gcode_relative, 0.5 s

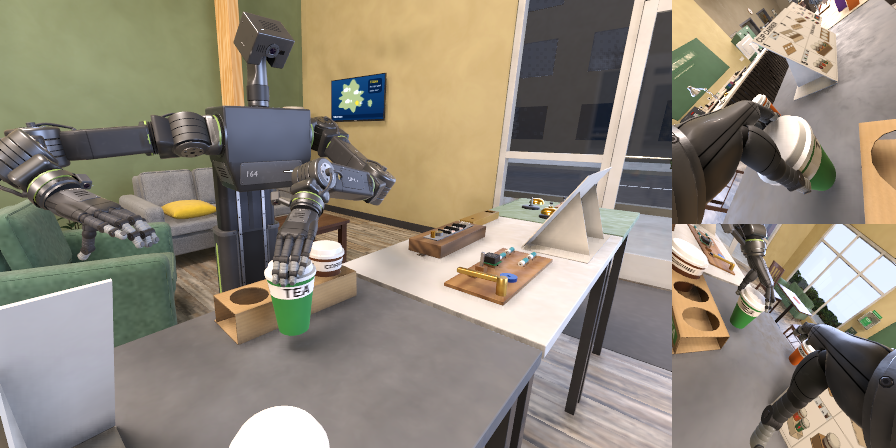R 447 -422 201, 20 17 -96, 74 62 26, 81, tips 13 -31 89, 18 110 90, 3 110 91, -11 111 88, -26 105 70. L 543 -179 145, 12 -16 -98, -67 71 -20, 81, tips 12 8 104, 17 -90 104, 3 -90 106, -11 -87 103, -23 -85 88. Base. Camera 1048 -441 387, -78 57 -26, 59 81 0

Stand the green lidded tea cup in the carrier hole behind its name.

T2 G91 G1 X-57.7 Y-17.7 Z27.0 A-0.1 B0.3 C0.1 S70.1
